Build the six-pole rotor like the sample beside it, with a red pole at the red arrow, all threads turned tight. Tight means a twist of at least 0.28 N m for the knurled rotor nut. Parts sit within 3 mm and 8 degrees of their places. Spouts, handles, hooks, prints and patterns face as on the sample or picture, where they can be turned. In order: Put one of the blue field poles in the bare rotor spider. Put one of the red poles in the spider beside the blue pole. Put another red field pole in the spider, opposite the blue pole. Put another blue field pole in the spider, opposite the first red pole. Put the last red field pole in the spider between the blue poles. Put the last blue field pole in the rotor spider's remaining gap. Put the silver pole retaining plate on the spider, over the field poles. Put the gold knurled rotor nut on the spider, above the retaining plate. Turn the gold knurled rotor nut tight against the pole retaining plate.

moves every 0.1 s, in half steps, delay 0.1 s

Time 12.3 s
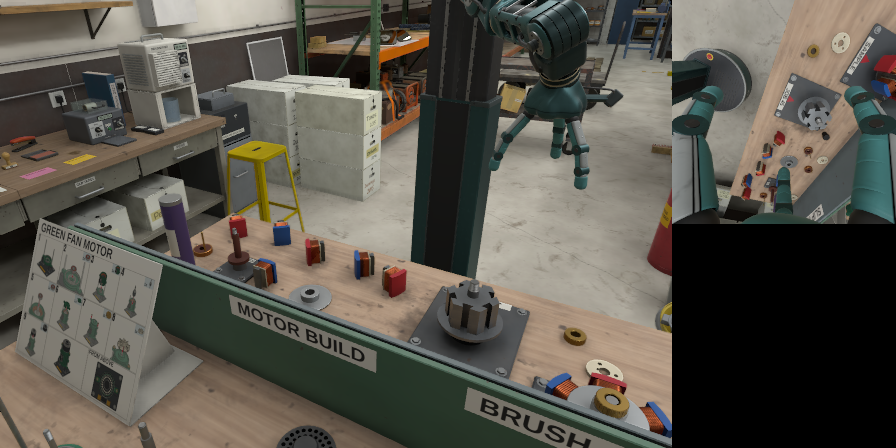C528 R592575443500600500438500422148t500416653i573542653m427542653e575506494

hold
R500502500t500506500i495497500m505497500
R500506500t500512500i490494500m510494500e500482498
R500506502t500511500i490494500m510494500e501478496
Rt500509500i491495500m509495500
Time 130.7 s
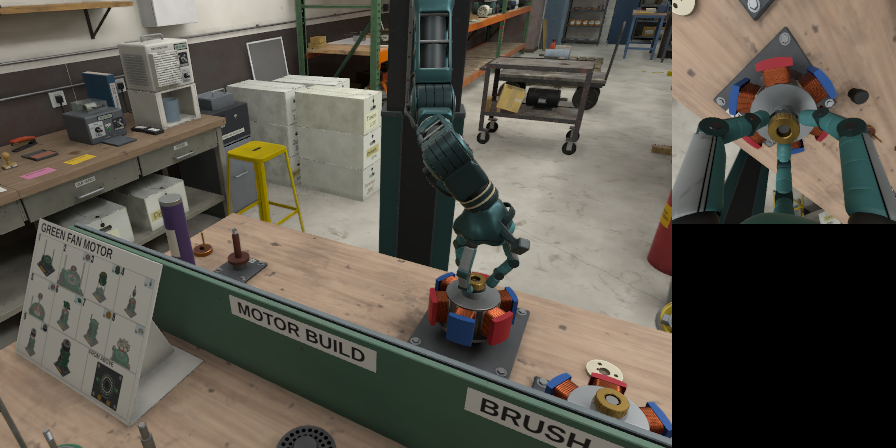C528 R560620419499600500400499507041t500472652i525514652m475514652e549559487

R500500498502386500500t500503501i497498501m503498501
R500498498502390500500
R502498500500454498500t500505500i495497500m505497500
R500500502500546500500t500500499i495497500m505497500
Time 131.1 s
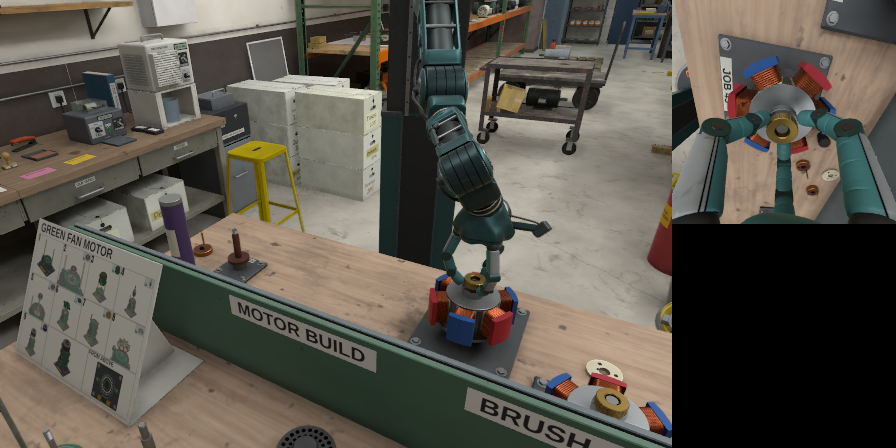C528 R560620418500600500425500434037t500473653i523513653m476514653e550548472

R498500502500600500500i495497499m502499499
R500500502500616500500t500503499i498499499m503498498
R502500502500616500500t500509498i492495496m510494496
R502500500498616500500t500514495i485491492m516491492
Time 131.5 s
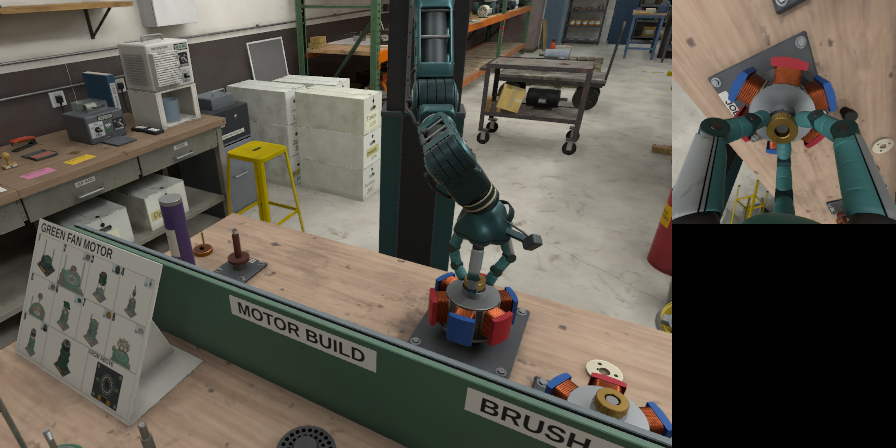C528 R560620418499600500400499499035t500473652i521512653m478513653e549555482

R502500500498616500500t500516494i481489490m520489490
R502500500498616500500t500514494i483490491m518490491
R502498500498614500500t500506498i493496497m508495497
R504498501496608499500t500499500i501500500m499500500
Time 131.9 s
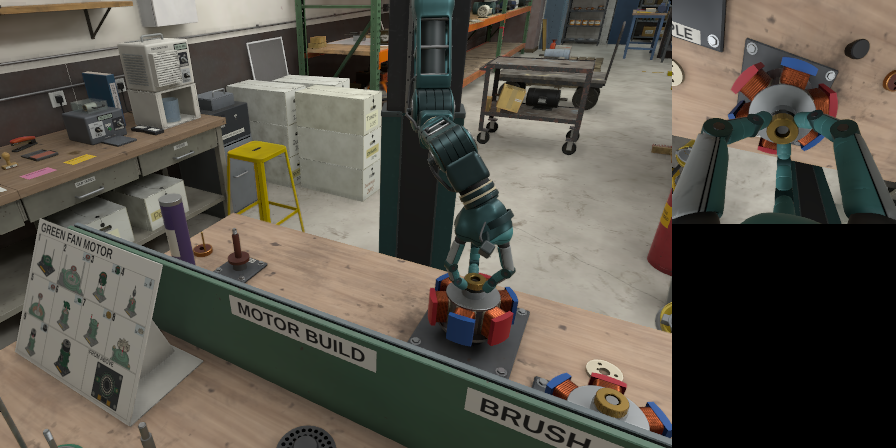C528 R560621419500600501435499576032t500475652i520511652m478512652e551563496

R504498499496558499500t500499500i501501500m499501500
R502500498498474500500t500498500i501501500m498501500
R502500498500414502500t500498500i501501500m498501500
R500500498500392502500t500496500i502501500m496502500
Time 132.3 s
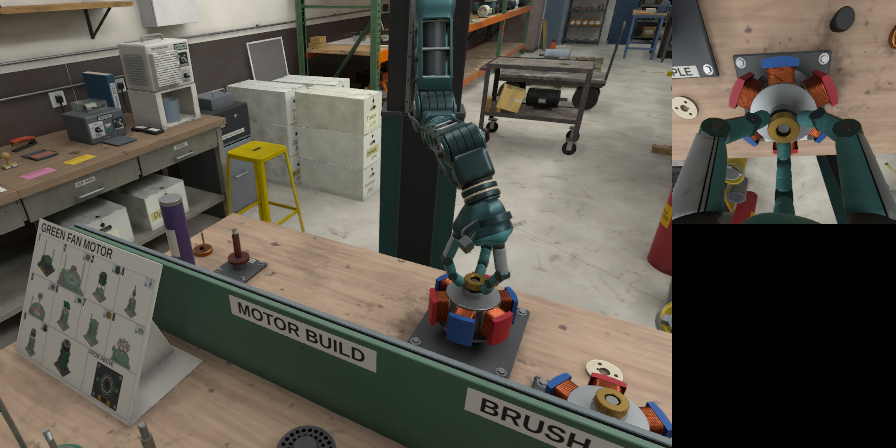C528 R560621419500600501447499585037t500472652i523513653m477514653e553565500

R499500496500386500500i505503500
R499500496500386498500t500498500i504503499
R500498498500386498500i503502500
R500498498500386500500i501500500
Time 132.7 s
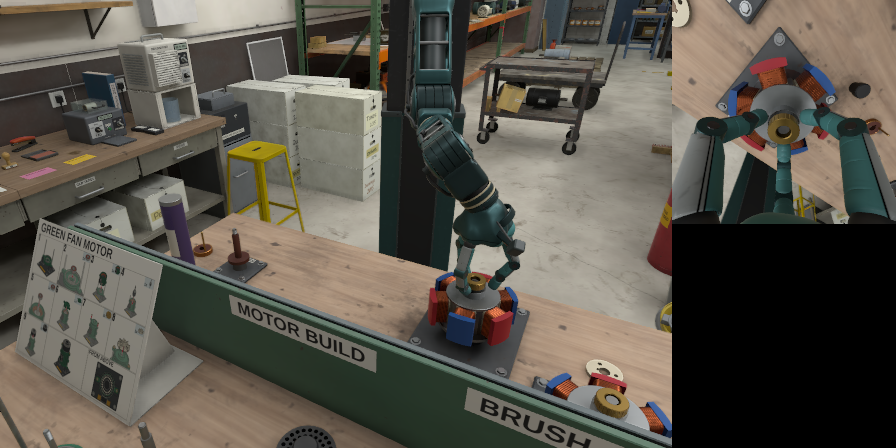C528 R560621419499600500401499516046t500469653i527515652m473515653e549560489

R500500498500386500500t500505500i496498500m505497500
R500500500502386500500
R500498500502404500500t500505500i495497500m505497500
R502498500500448498500i496497500m505497500
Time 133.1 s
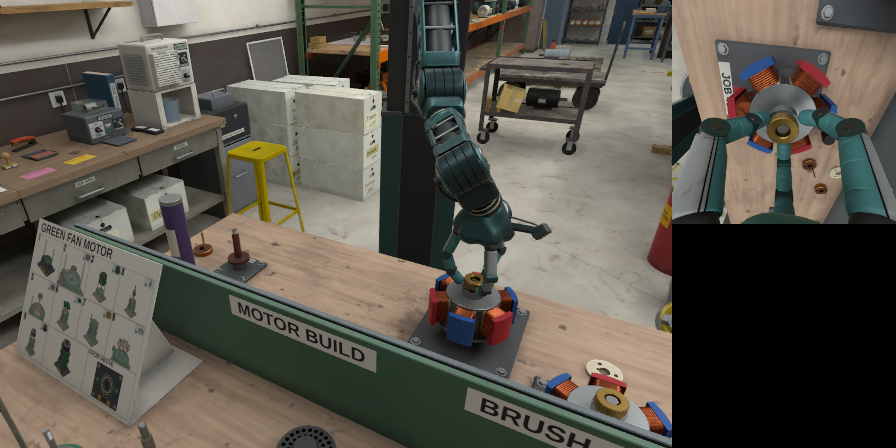C528 R560621418500600500423500436038t500473653i524514652m477513653e550549473

R500500500500484500500t500500499i496497500m501499500
Rt500499500i495497500m501499499
R500500500t500504499i497498499m505497498
R500500500500520500500t500509497i491495495m512493495
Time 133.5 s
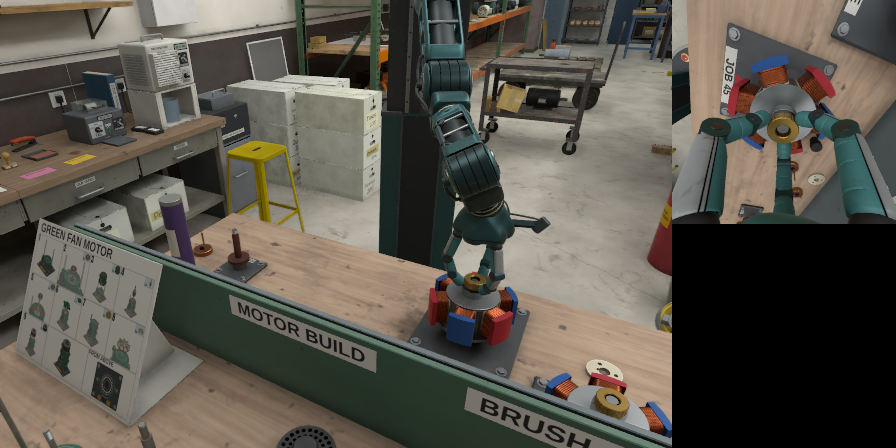C528 R560620419500600500433500426036t500473653i521512653m477513653e551545469

R500500500500564500500t500513495i486492492m517490492
R498498500500598500500t500514494i483490491m520488490
R500498500498612500500t500515494i482490491m521488489
R500498500498616500500t500517493i480489489m523487488
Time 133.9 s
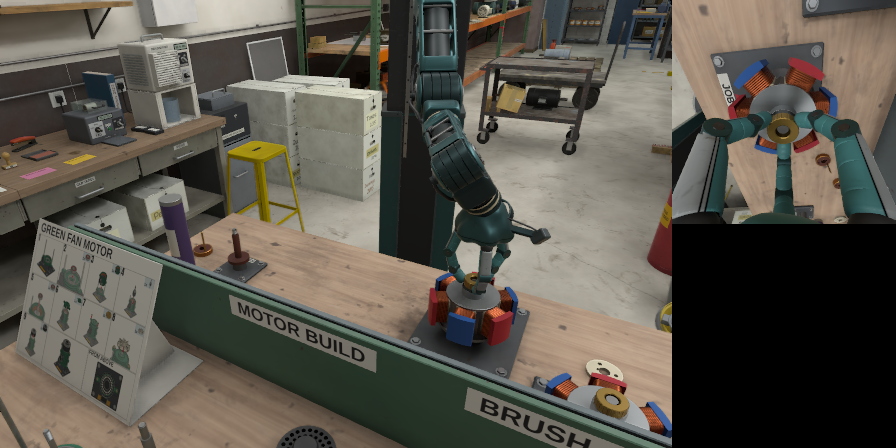C528 R560621418499600500405499469032t500475652i520511652m479512653e549551476

R500498500498614500500t500519492i478487487m525486486
R500498500498614500500i477487487m526485485
R502498500498614500500
R502498500498612500500t500512495i485492493m517491492
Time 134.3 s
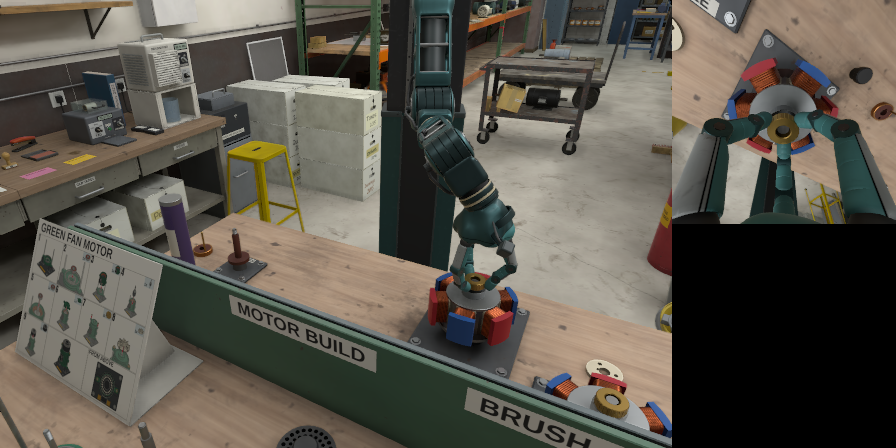C528 R560621419499600500415499553032t500476652i520511652m479512653e550561492

R502498500498610500500t500502499i497498499m503498499
R502498498498586500500t500499500i501500500m499500500
R502498498500508500500t500499500i501501500m499501500
R502500500500434500500t500498500i501501500m499501500
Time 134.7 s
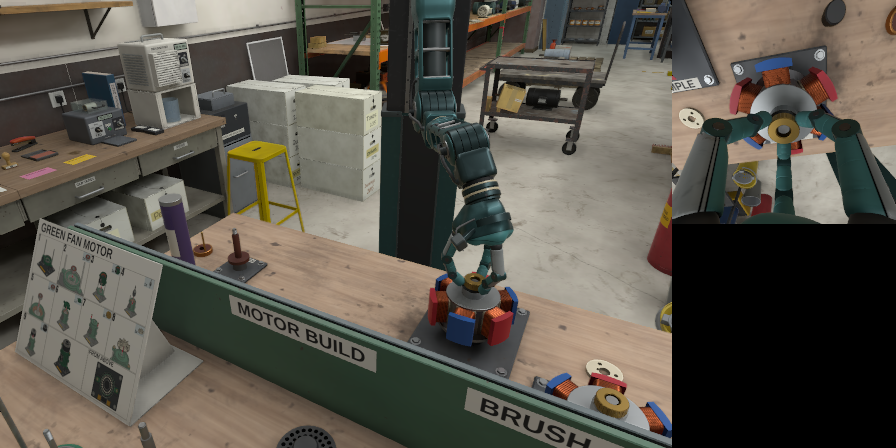C528 R560620419500600500466500594035t500474652i522513653m477513653e553565501

R500500498500396500500t500497500i501500499m498501500
R498500498500386500500t500495500i504502499m496503500
R498500498500386500500i505503499m496502499
R500500500500386500500t500498500i504502500
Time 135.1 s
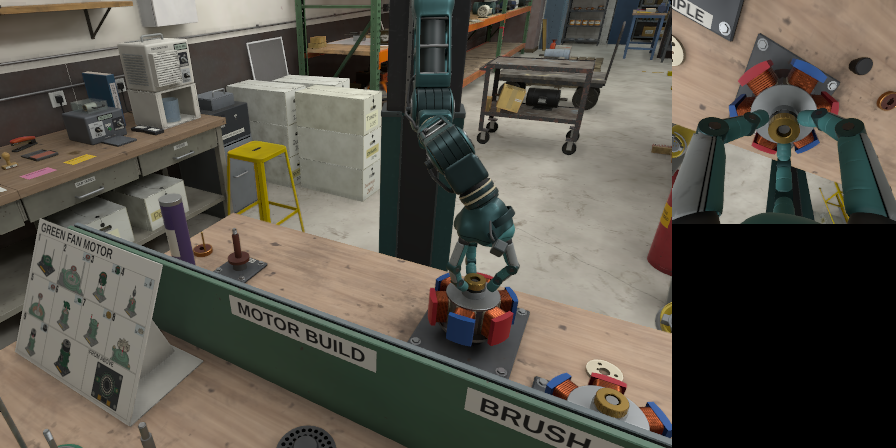C528 R560620419500600500411500545042t500470652i525514652m474515653e550562494

R500500500502384500500
R500500500502384500500t500502500i499499500m502499500
R500500498500386500500t500505500i497498500m504498500
R500500498500398500500
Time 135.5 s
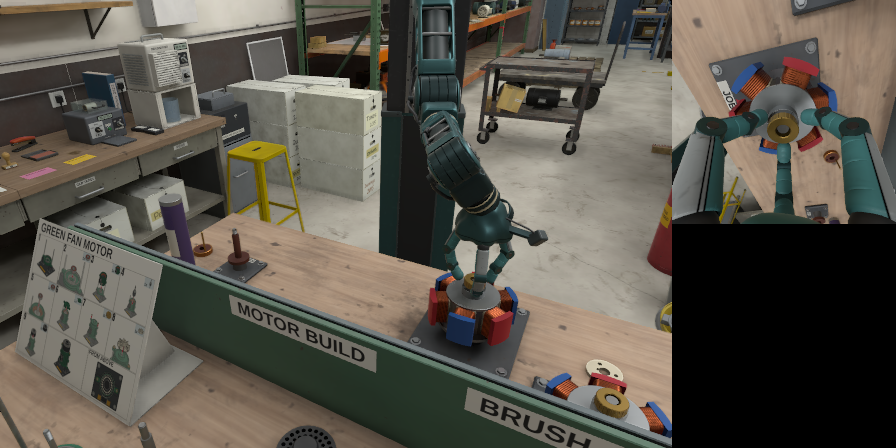C528 R560621419500600500408499460045t500470652i527515652m474515652e549553479

R502498500502472500500t500505500i497498500m504498500
R500498500502560500500t500499500i497498500m504498500
R498500502500606500500t500499500i497498501m499500500
R500500502498614500500i497498501m499500500
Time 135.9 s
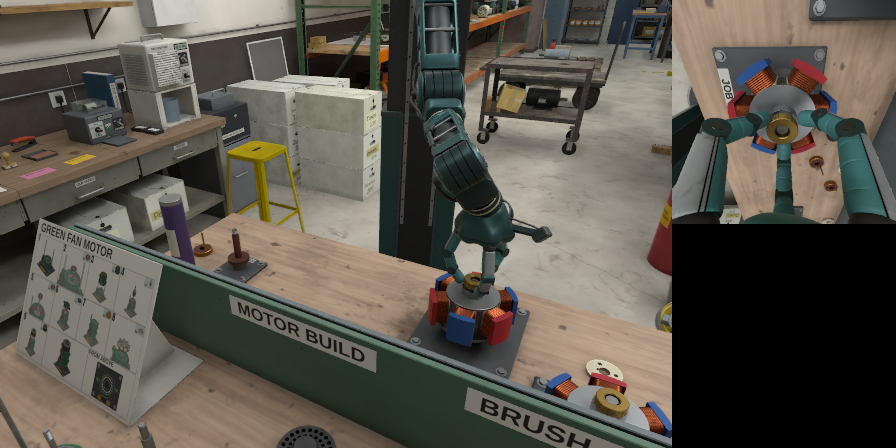C528 R560620418499600500408499461038t500472653i523513652m477513653e549550474

R502500502498616500500i496498500
R502500500498616500500i495497500
R502500500498614500500t500503499i496498498m503498499
R502502502500614500500t500507498i491495496m509495497
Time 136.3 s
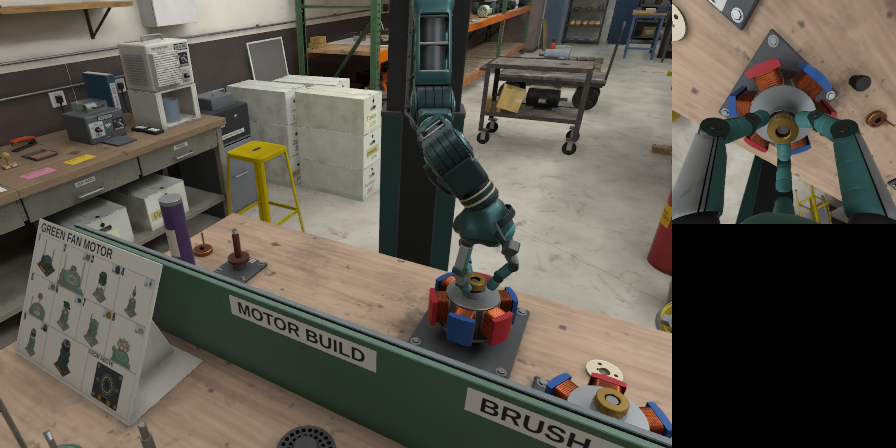C528 R560620418499600500411499546037t500472653i520512653m475514653e550561490

R501502504500610500500t500505498i495497496m507496497
R504500503498604500500t500498500i501501499m501499499
R504500501498542500500t500495501i506504500m497502500
R502500500498458502500t500495500i507504500m496502500
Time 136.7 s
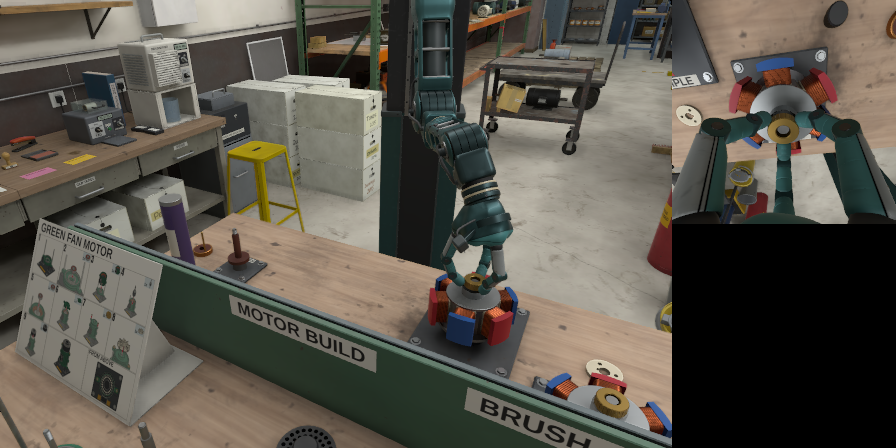C528 R560620419501600500467500594036t500473652i522513652m477513652e553565501

R500500500500408502500t500496500i505503500
R498500498500392500500
R496500497500386500500i501500500
R498500498500384500500
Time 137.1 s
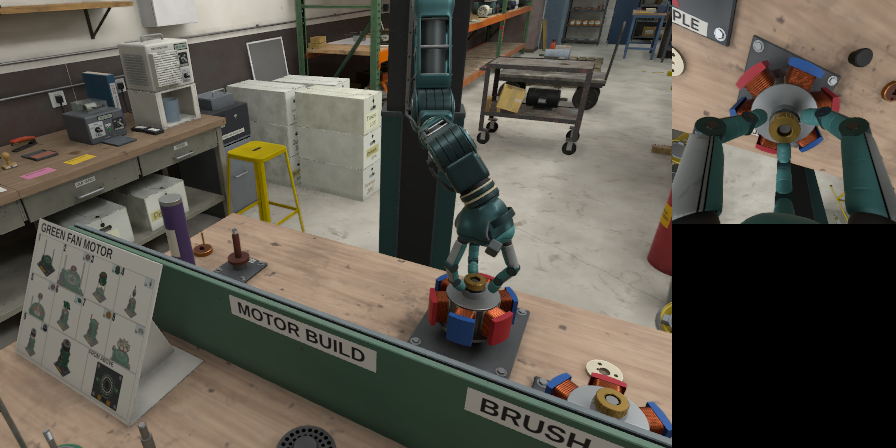C528 R560620419500600500415500553047t500469652i528516652m473515652e551563495

R500500498500384500500
R500500498500386500500
R500500498502386500500t500504500i496498500m504498500
R500498500502386500500
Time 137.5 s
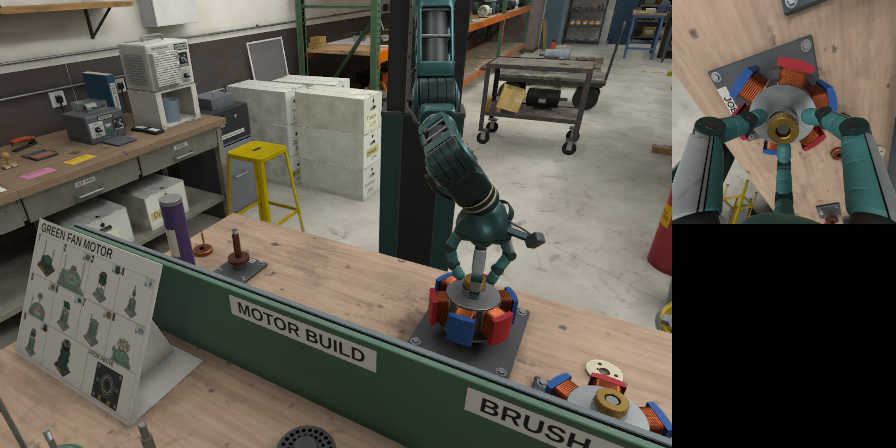C528 R560621418500600499405499469047t500469652i528516652m473515652e549555481

R502498500502412500500t500504500i496498500m504498500
R502498500500456500500t500504500i496498500m504498500
Rt500504500i496498500m504498500
R500500502500500500500t500499500i496498500m499500500
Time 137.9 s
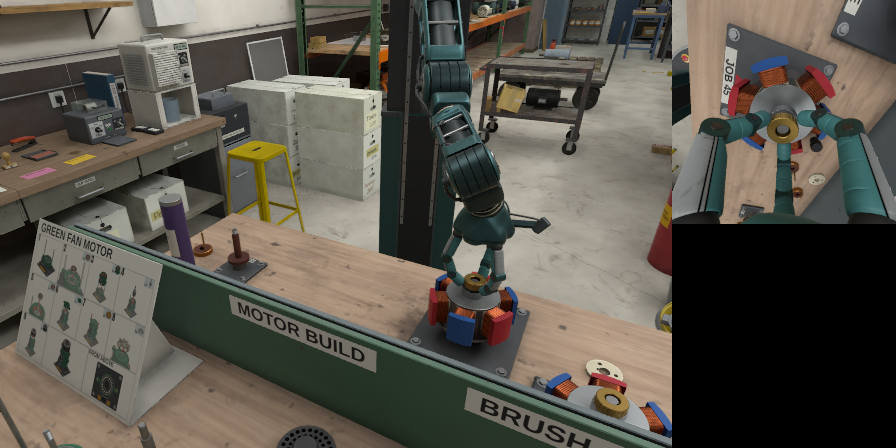C528 R560620419500600500433500426037t500473652i523513652m477513653e551545469

R500500500i496498500
Rt500505499i495497498m506496498
R500500500500526500500t500510497i489494495m513492495
R498500500500572500500t500511496i488493494m514492494
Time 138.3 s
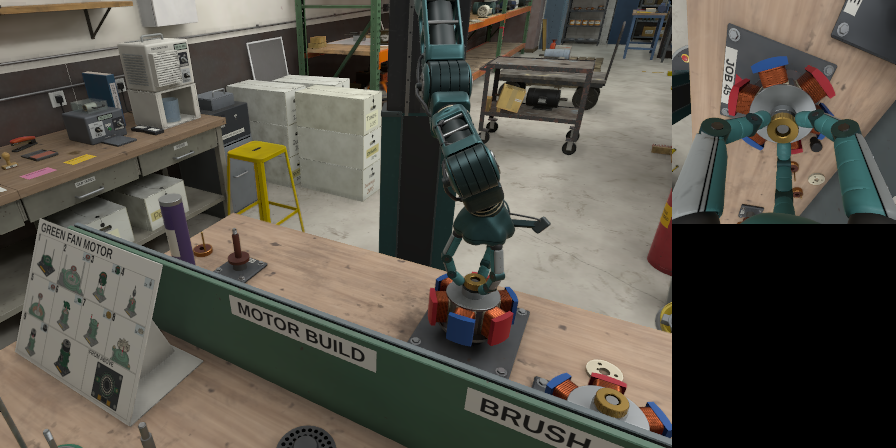C528 R560620418500600500431500428034t500474652i521512653m477513653e551545469

R498500500500604500500t500512496i486492493m516491493
R500500500498614500500t500514494i484491491m518490491
R500500500498614500500t500516494i482489490m520488490
R500500500500616500500t500517493i480488489m523487488
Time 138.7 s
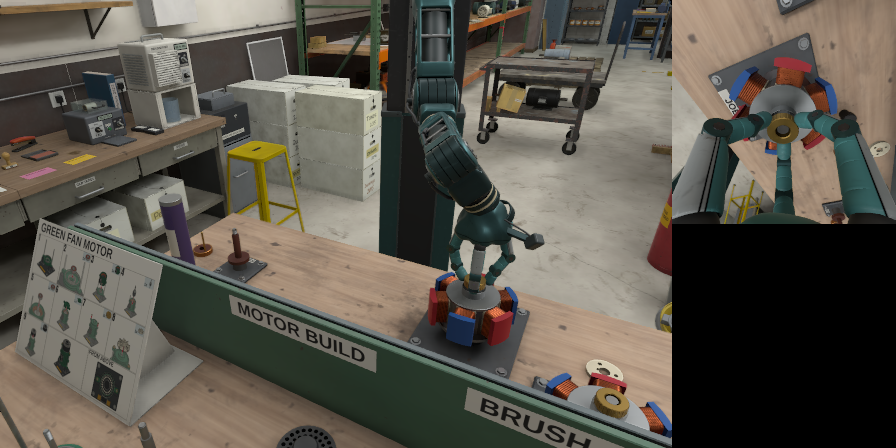C528 R560621418499600500400499496032t500475652i520511652m478513652e549555481

R500500502500614500500t500519491i478487487m525486486
R502498502498614500500
R502498500498612500500t500510496i488493494m513493494
R502498500498608500500t500500501i499500500m500500501
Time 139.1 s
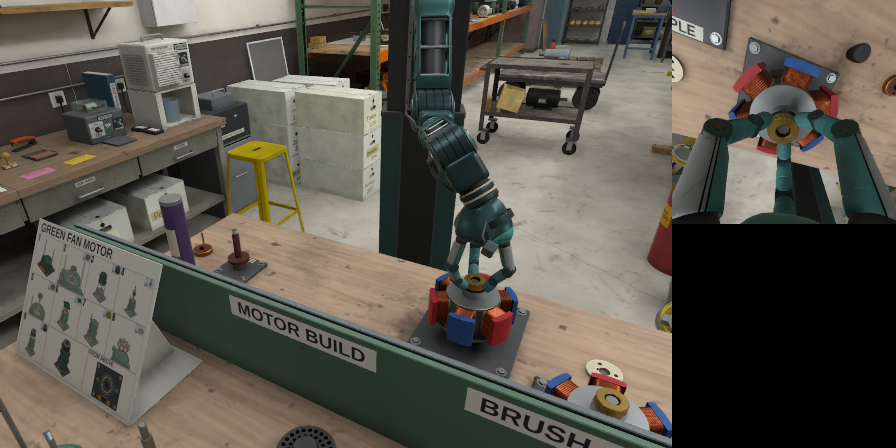C528 R560621419500600501432499573032t500476652i520511652m478512652e551563496

R502498498498572500500t500499500i501500500m499501500
R502500498500490500500t500498500i501501500m499501500
R502502500502422502500t500498499i501501499m499501499
R500502498500394502500t500497499i501501499m498501499
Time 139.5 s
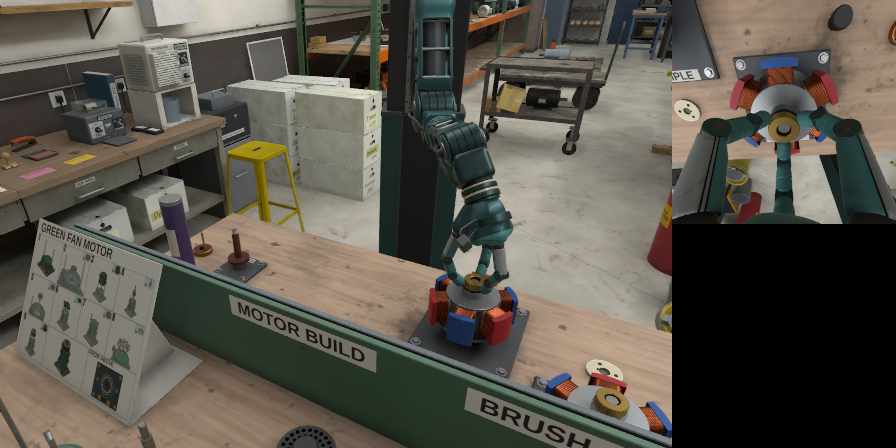C528 R560620419500600500450500587037t500473652i523513653m477513653e553565500

R500500498500386500500t500496500i504502500m497502500
R498500498500386500500i505503500
R498500500500386500500i503502500
R500500500502386500500m499501500
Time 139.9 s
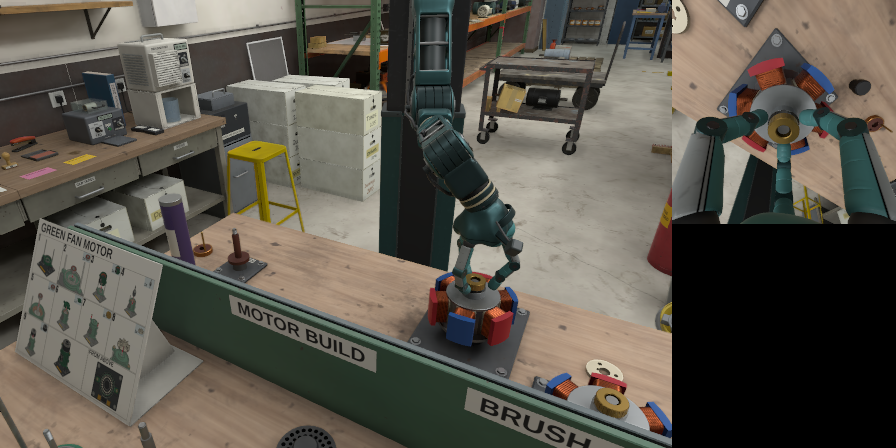C528 R560621419499600499402499521045t500469652i526515652m474515652e550560490

R500498498502384500500t500503500i497499500m503498500
R500498498502384500500t500504500m504498500
R502498500502408498500t500504500i497498500m504498500
R502500500500492498500t500504500i497498500m504498500
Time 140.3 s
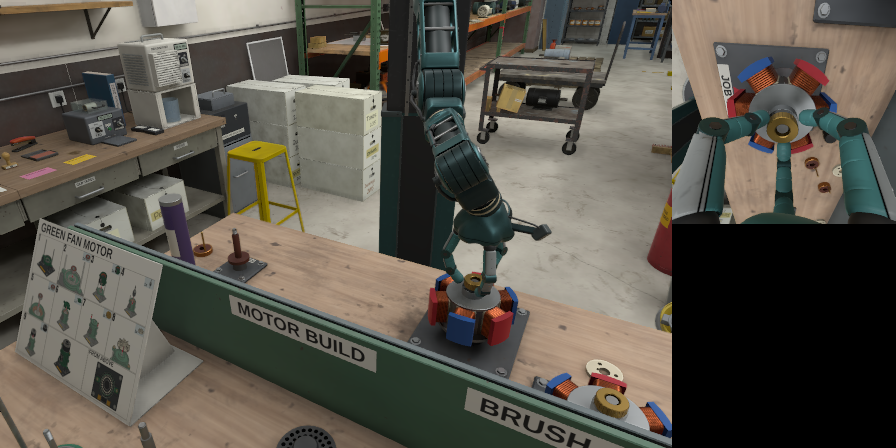C528 R560620418499600500420499440040t500472652i525514652m476514652e549549474

R500500500500574500500t500505500i497498500m504498500
R498500502500610500500t500499500i497498501m501500500
R500500502498616500500t500499500i497498501
R502500500498616500500i496498500
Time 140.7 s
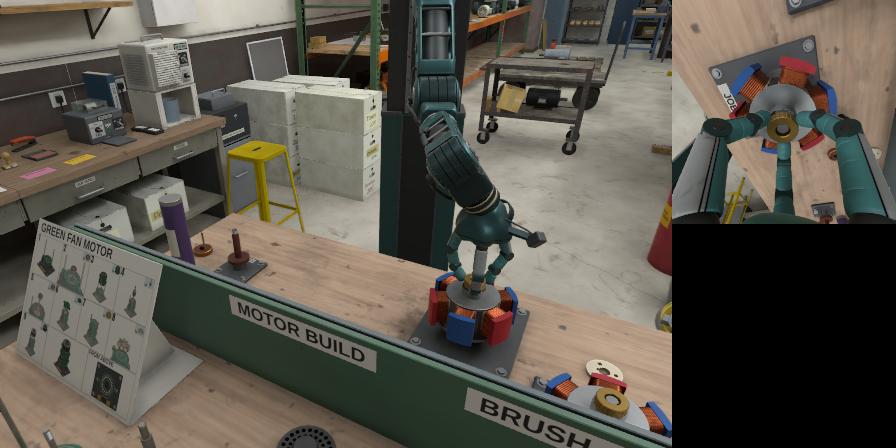C528 R560620419499600500401499487036t500473653i522513653m477513653e549553479

R502500498500614500500t500503499i498499499m503498499
R502502500500614500500t500510496i489494494m513493494
R502500502498614500500t500512496i486492493m516491493
R502500502496610499500t500506498i492495496m510494496
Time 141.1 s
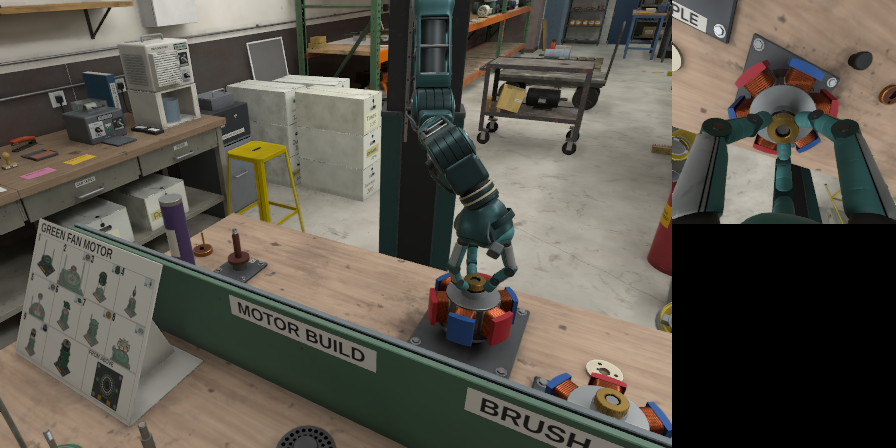C528 R560621419500600501426499567033t500475652i520512652m478513652e550562494

R502498500498596502500t500499500i501501499m501499499
R504498499498524502500t500494500i506504500m496503500
R502500498498444502500t500494500i507504500m495503500
R498500498500402500500i506503500m495503500
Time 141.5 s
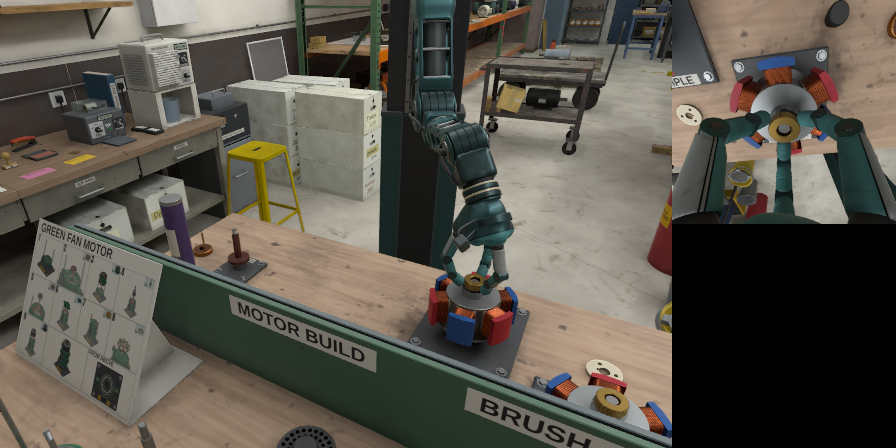C528 R560621419500600500456500590040t500471652i524514652m476514652e553565501

R498500498500390500500i503502500m498501500
R498500498500386500500i501500500
R498500500500386500500
R500498498500386500500
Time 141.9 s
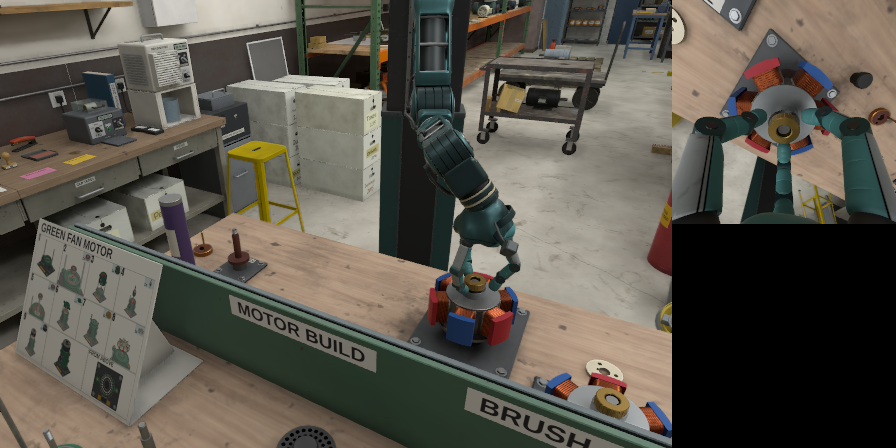C528 R560621419499600500404499528047t500468652i528516652m473516652e550561491

R500500498500384500500
R500500498502384500500t500504500i496498500m504498500
R500500500502388500500
R502498500502420498500t500504500i496498500m504498500
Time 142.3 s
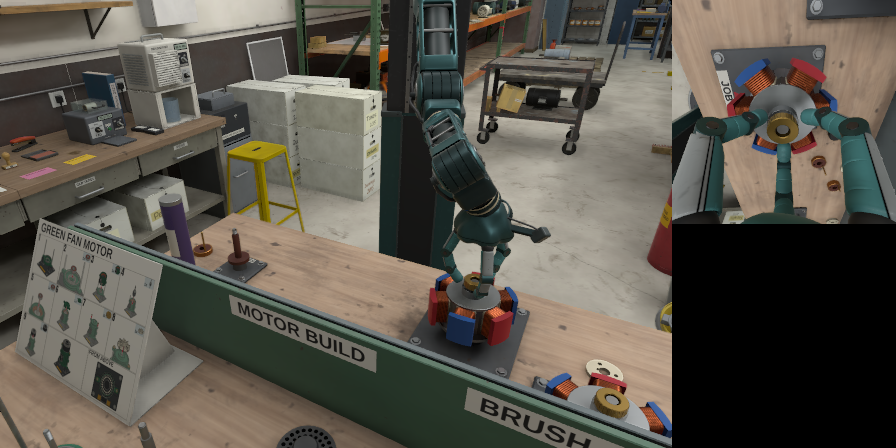C528 R560621418499600500416499445043t500470652i526515652m474515652e549551475

R502498502502466498500t500504500i496498500m504498500
R500498500500494500500t500504500i496498500m504498500
Rt500504500i496498500m500500499
Rt500499500i496498500m499500500
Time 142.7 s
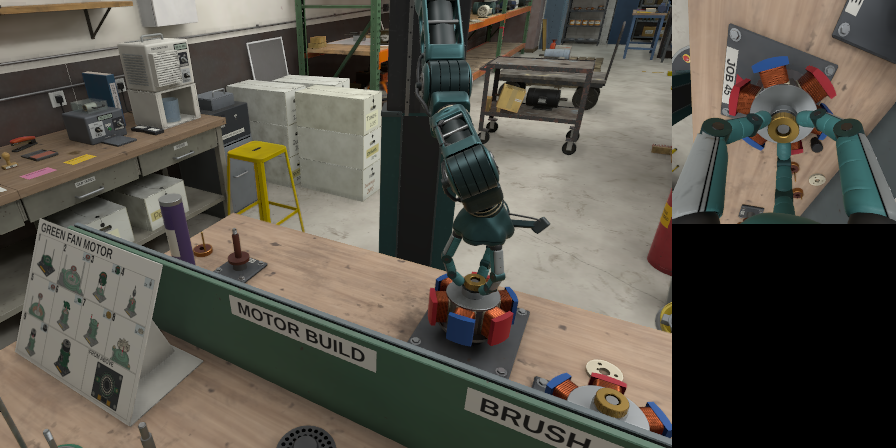C528 R560620419500600500433500426036t500474653i522513652m477513653e551545469

R500500498500534502500t500505498i494497497m508495497
R498502498500582502500t500512495i486492493m517490493
R498500502498608500500t500515494i485491492m520488491
R500500502498614500500t500516494i484491492m520488490
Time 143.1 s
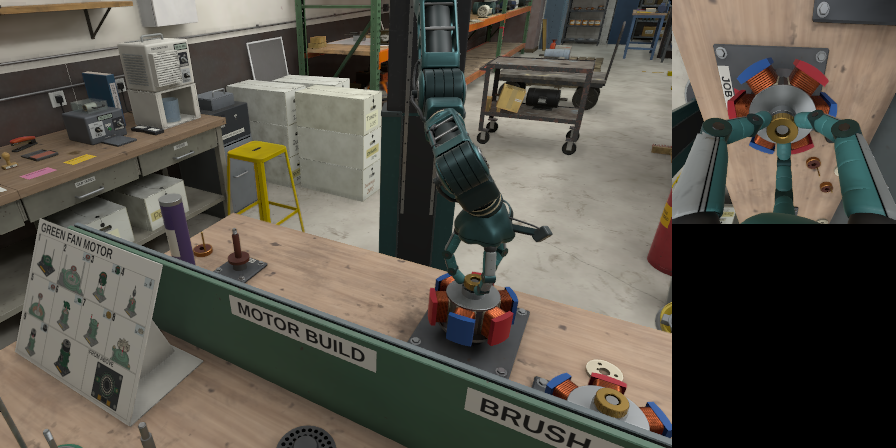C528 R560621418499600500409499458033t500475652i520511651m478513652e549549474

R500500502498616498500t500517492i482489490m522487488
R500500500500616500500t500519491i479488488m524485486
R502500500500614500500m524485486
R502498500498614500500t500517493i481489490m522486488
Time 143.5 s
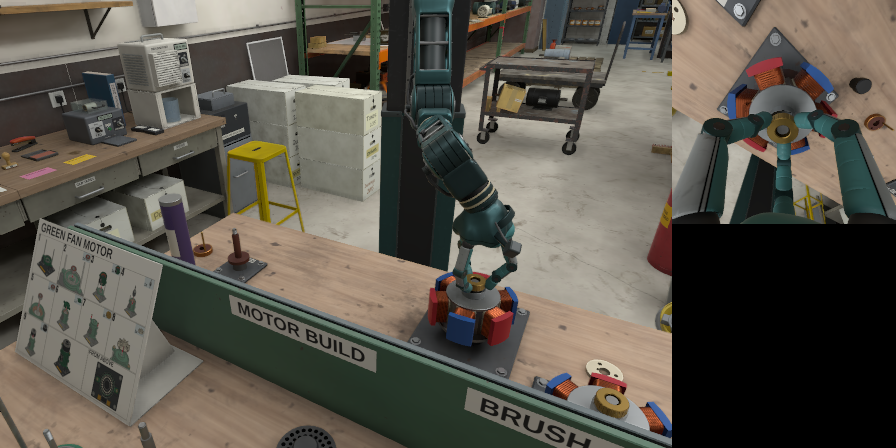C528 R560621418499600501409499542032t500475652i519511651m478513652e549560489

R502498500498612500500t500508497i491495496m511494496
R502498500498608500500t500499500i499500500m500500501
R504498499498558500500t500499500i501500500m499500500
R502500498500474502500t500498500i501501500m499501500
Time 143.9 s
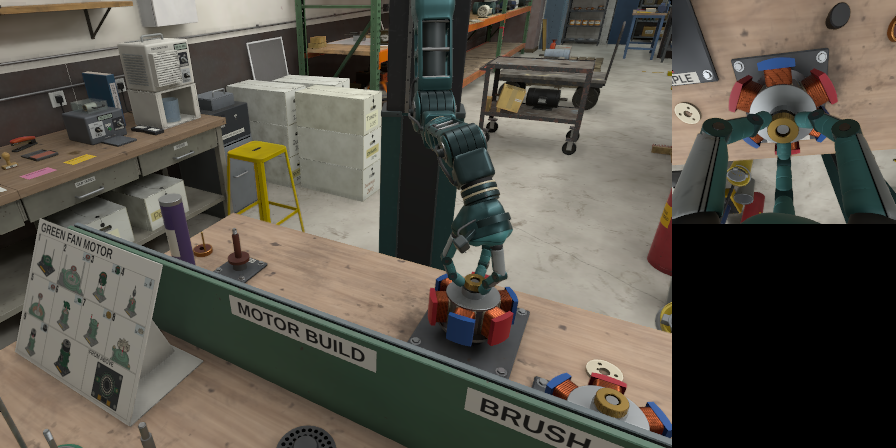C528 R560621419501600500465500594035t500474652i521512652m477513653e553565501

R502502498502414502500t500498500i501500499m499501499
R500502498500390500500t500496500i502501499m497502499
R498500498500384500500t500498500
R498500500500384500500
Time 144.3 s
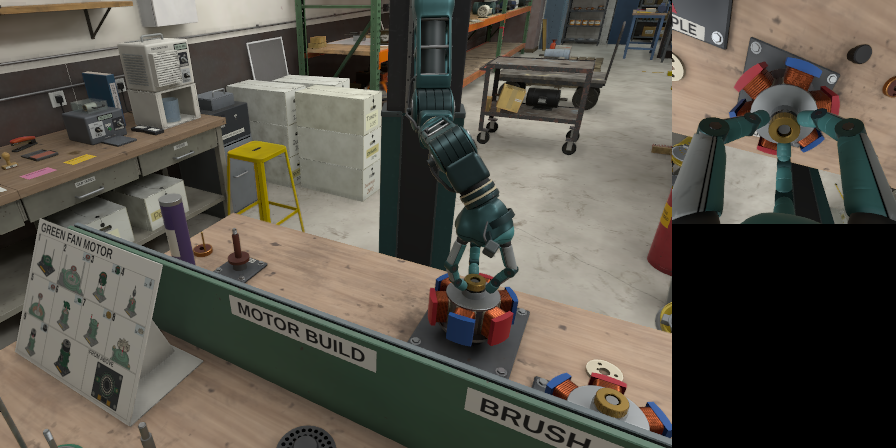C528 R560621419499600500417500556040t500471652i523514652m475514652e551563496

R500500500500386500500t500499500i502501500
R500500500502386500500i502501500
R500498498502386500500t500504500i498499501m503498500
R500498498502386500500
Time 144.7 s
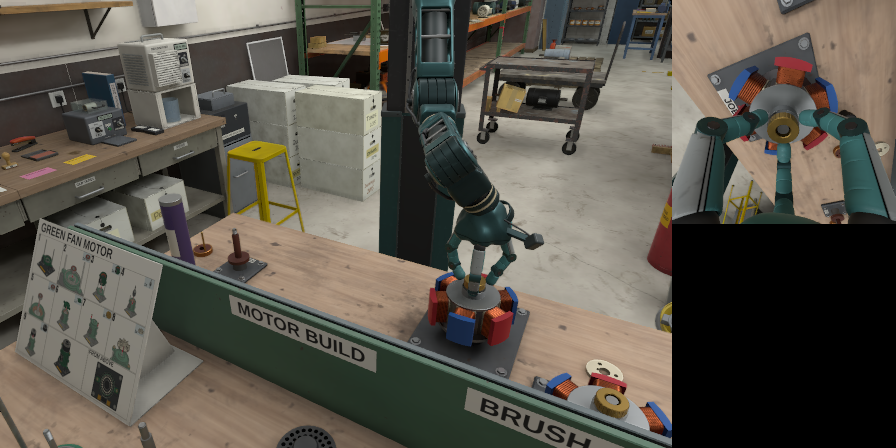C528 R560621419499600500404499473044t500470652i525515652m474515652e549555481

R502498500502422498500t500504500m503498500
R502500500500510498500t500499500i496498500m503498500
R498500500500584500500i496497500m499500500
R498500502500612500500i496497500
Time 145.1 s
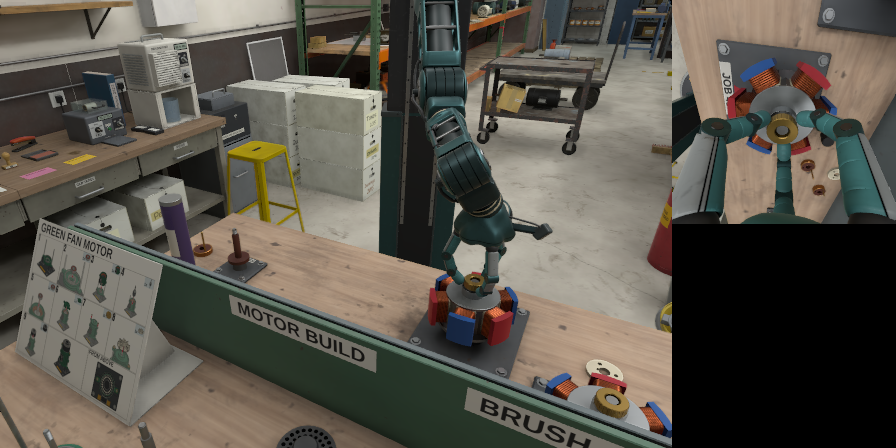C528 R560621418500600500413500450037t500472652i522513652m476514652e550548473

R500500502500614500500i496497500
R502500502498614500500t500502499i497498498m503498499
R502500502498616500500t500510497i488493494m512493496
R501502504498616500500t500517493i479488488m521488490
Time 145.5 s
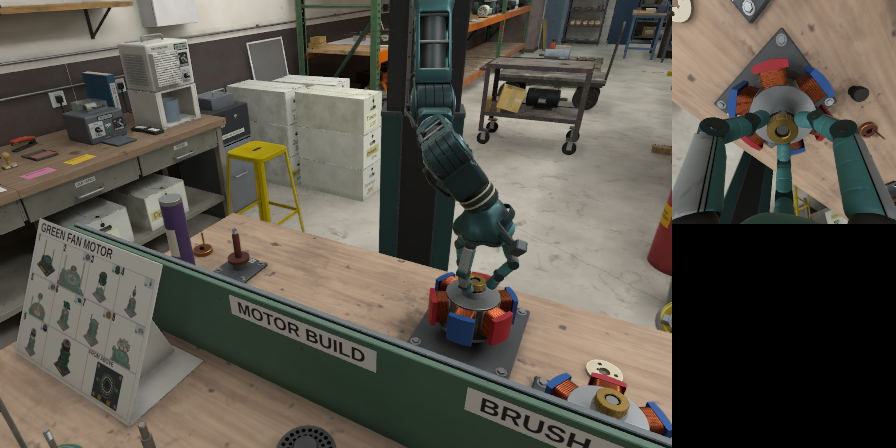C528 R560621418499600500406499533036t500473652i520512653m476514652e549559488

R502500502498614500500m520488490
R502500502498610500500t500507497i489493494m512493495
R504498501498586500500t500498500i501501499m501499499
R504498501498508500500t500494501i508504500m496503500
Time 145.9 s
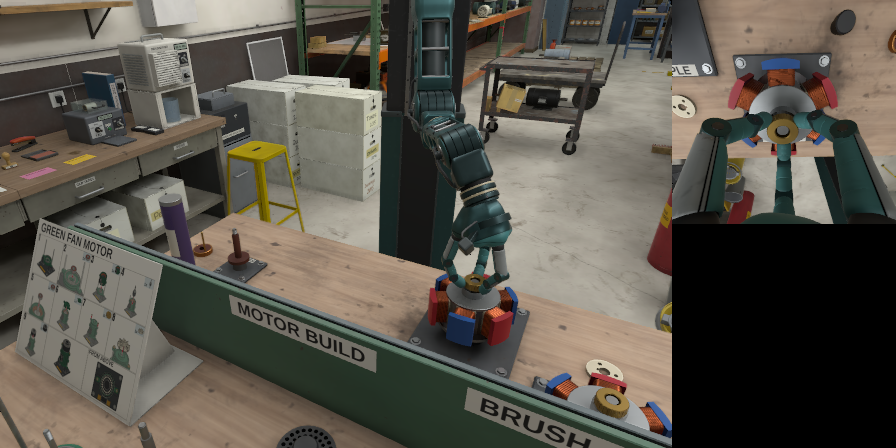C528 R560621419500600501460499592033t500475651i520511652m477513652e552565500

R504500499500434502500t500493501i508505500m495503500
R500500498500398502500t500495501i507504500m495503501
R498500498500388500500t500498501i503502501m498501501
R498500498500386500500i500500501
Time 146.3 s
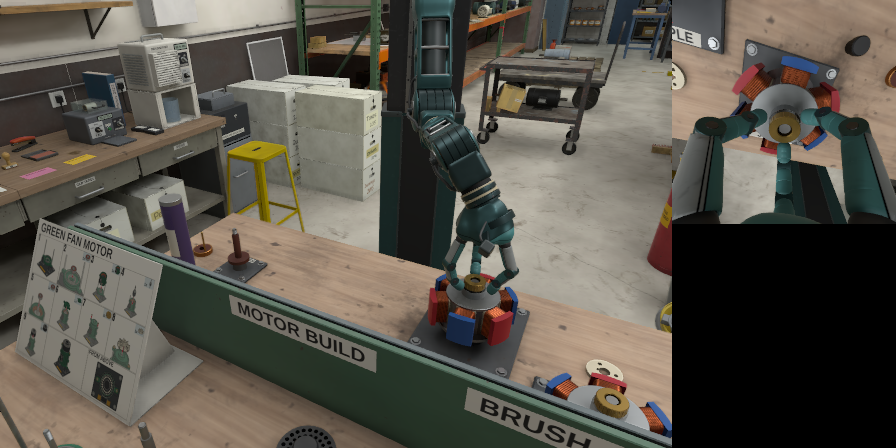C528 R560621419499600501422499563047t500468652i528516652m473516652e551564497

R498500498500384500500t500501500i499499500
R498500498500386498500
R500498498500386498500t500503500i497498500m502499500
R500498500500384500500t500505500i495497500m505497500
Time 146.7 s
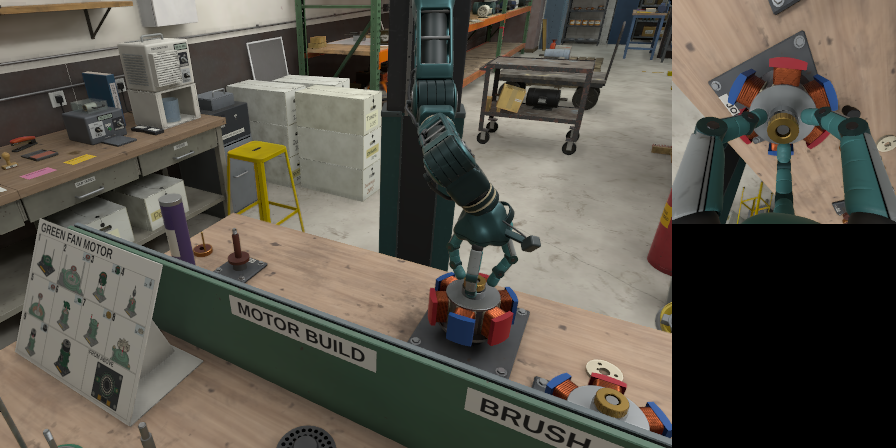C528 R560621419500600500402500481046t500469653i527516653m473516653e549556483

R502500500502392500500t500505500
R502498500502430500500t500506500i495497500m505497500
Rt500501500i495497500m505497500
R500500500500496500500i495497500m501500500
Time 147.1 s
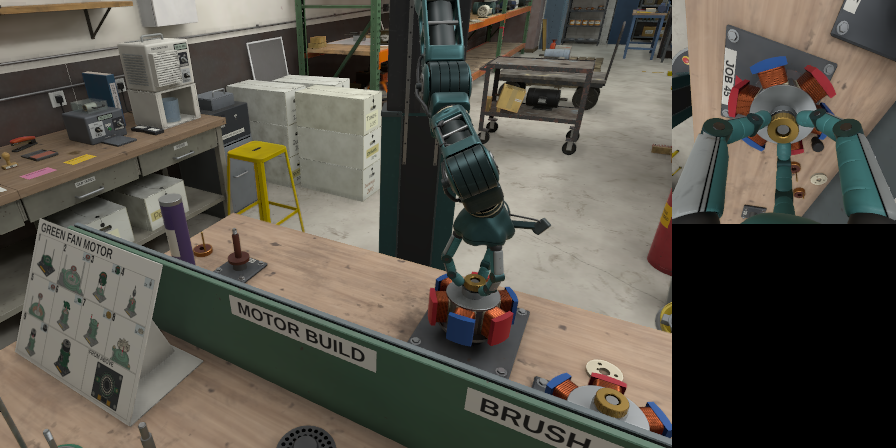C528 R560621419500600500432500426036t500474653i522513653m477514653e551545469

Rt500505498i496498498m505497498
Rt500513495i487493493m514492493
Rt500517493i482490490m520488490
Rm519489491
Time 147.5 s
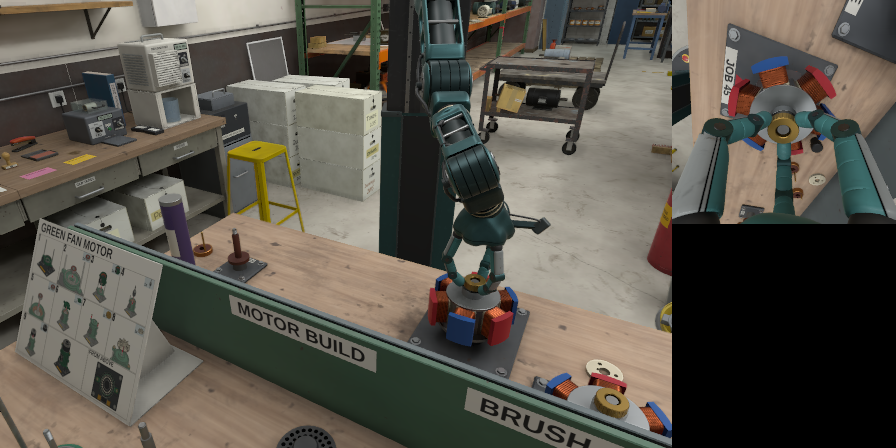C528 R560621419500600500433500426033t500475652i520512652m478513653e551544469

R498498500500522500500t500515494
R498500500498566500500
R498500500498602500500
R498500500500614500500t500517493i481489490m521488489
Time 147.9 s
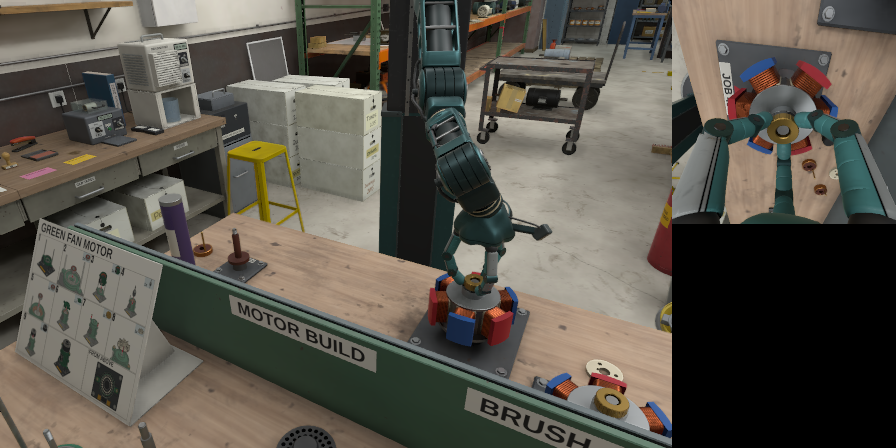C528 R560621418500600500412499452032t500476652i520511652m478513653e550548473

R498500500500614500500t500518492i479488488m523486487
R500500502498614500500t500520491i477486487m525485486
R500500502498616500500
R500500502500616500500
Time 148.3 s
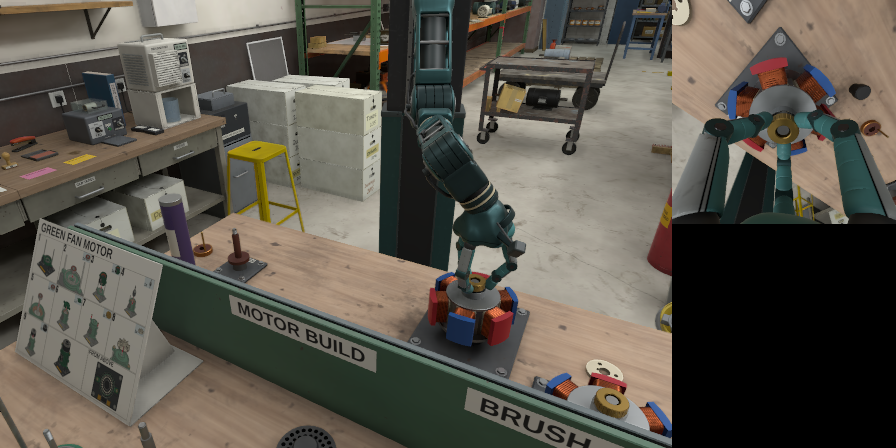C528 R560621418500600500407499536032t500476652i520511652m478513652e549559488

R502500502500612500500t500511496i487492494m515491494
R502500500498608502500t500501500i499499500m502499500
R502500500498580502500t500499500i501500500m499500500
R502500500498500500500t500498500i501501500m499501500
